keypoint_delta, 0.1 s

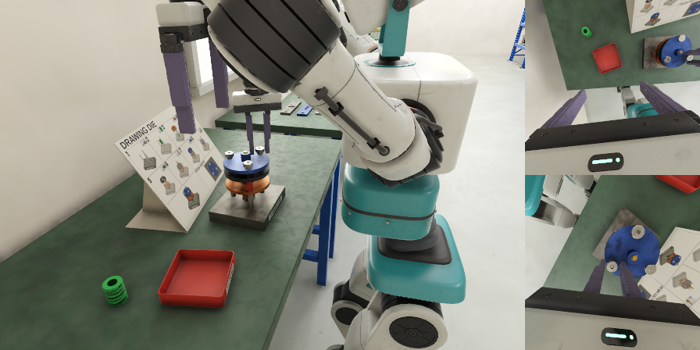R -26 373 868, 0 100 0, -99 0 -11, 33. L -103 159 538, 0 100 0, 29 0 96, 128. Base. Camera 1394, -2 47 88, 100 5 0

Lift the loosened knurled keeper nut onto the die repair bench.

R501500500467500493532500505 L500500500 B500500500
